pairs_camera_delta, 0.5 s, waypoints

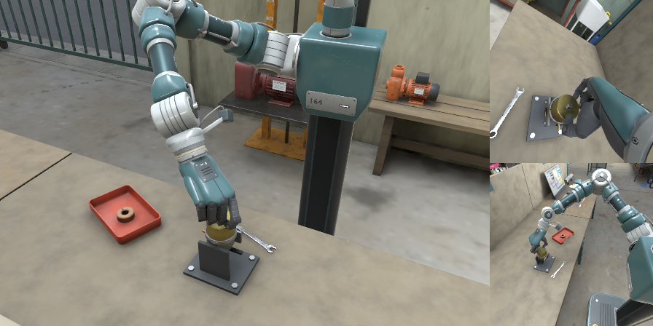R -51 114 812, 0 83 56, 62 44 -65, 21, tips 15 22 107, 17 72 107, 7 44 68, -10 41 60, -22 40 55. Camera 686, 1 -83 -56

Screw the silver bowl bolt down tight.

position x=+1 y=-15 z=-8 rotation rx=+0.5 ry=-0.5 rz=-0.2 grip=+5 thumb thumb_x=+0 thumb_y=-3 thumb_z=+1 index index_x=-1 index_y=+3 index_z=+0 middle middle_x=+0 middle_y=+0 middle_z=+6 ring ring_x=+0 ring_y=+0 ring_z=+6 little little_x=+0 little_y=+0 little_z=+3
